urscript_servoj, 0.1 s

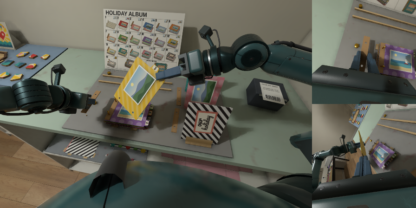R joints 66 73 -62 133 95 -35 36, 408 -111 231, 41 80 -45, 50 -60 -62, 1. L joints 97 50 -112 118 -130 47 61, 511 142 87, 58 -27 -77, -43 -90 0, 20. Torso joints 346. Base. Head -14 49. Camera 105 -19 471, 64 -16 -75, -25 -97 0
servoj([1.1456, 1.2729, -1.0891, 2.3289, 1.6500, -0.6051, 0.6367]) # right
rq_move(253) # right
servoj([1.6843, 0.8772, -1.9585, 2.0550, -2.2720, 0.8229, 1.0641]) # left
rq_move(209) # left
set_torso([0.346])
set_base([0.000, 0.000, 0.0000])
set_head([-0.2483, 0.8487])

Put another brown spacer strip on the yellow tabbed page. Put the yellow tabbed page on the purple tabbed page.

servoj([1.1738, 1.2170, -1.1267, 2.3709, 1.3390, -0.5779, 1.0566]) # right
rq_move(255) # right
servoj([1.6857, 0.8778, -1.9581, 2.0554, -2.2706, 0.8233, 1.0637]) # left
rq_move(255) # left
set_torso([0.345])
set_base([0.000, 0.000, -0.0001])
set_head([-0.2459, 0.8465])
